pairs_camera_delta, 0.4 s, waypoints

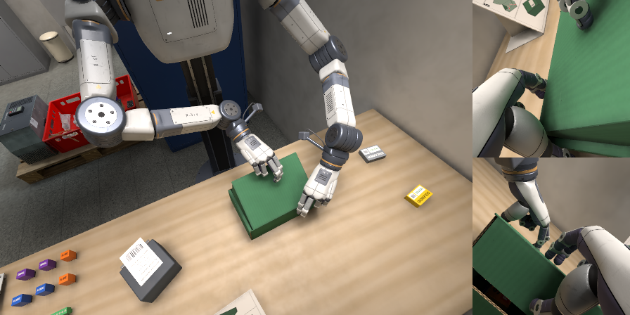R 104 48 690, 33 77 54, 55 31 -78, 57, tips 16 10 125, 23 81 126, 6 81 125, -10 41 65, -22 39 59. L 231 134 700, 7 64 77, 57 -66 49, 89, tips 15 5 125, 23 -100 125, 6 -98 125, -10 -40 66, -21 -39 59. Base. Camera 726, -11 -60 -79

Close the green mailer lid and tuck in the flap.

R: position x=+2 y=+14 z=+22 rotation rx=+3.7 ry=-2.5 rz=+1.5 grip=-15 thumb thumb_x=+0 thumb_y=+5 thumb_z=+0 index index_x=+0 index_y=-2 index_z=+0 middle middle_x=+0 middle_y=-2 middle_z=+0 ring ring_x=+0 ring_y=+0 ring_z=-4 little little_x=+1 little_y=+0 little_z=-3 | L: position x=-1 y=+0 z=+2 rotation rx=+0.2 ry=+0.3 rz=+0.3 grip=-2 thumb thumb_x=+0 thumb_y=+0 thumb_z=+0 index index_x=+2 index_y=+4 index_z=+1 middle middle_x=+0 middle_y=+0 middle_z=+0 ring ring_x=+0 ring_y=+0 ring_z=+0 little little_x=-1 little_y=+0 little_z=+0 | base forward=+0 left=+0 turn_left=+0.0
